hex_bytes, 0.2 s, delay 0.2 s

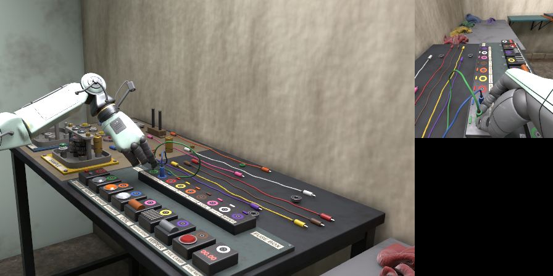R -152 401 1188, 46 82 34, 40 15 -90, 0, tips 17 43 148, 22 69 150, 9 53 79, -13 51 71. Base. Camera 476, 1 27 96, 100 -2 0

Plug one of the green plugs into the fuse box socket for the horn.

7DC7FF81F800800800FFF800800800800800800800800800800800800800800800
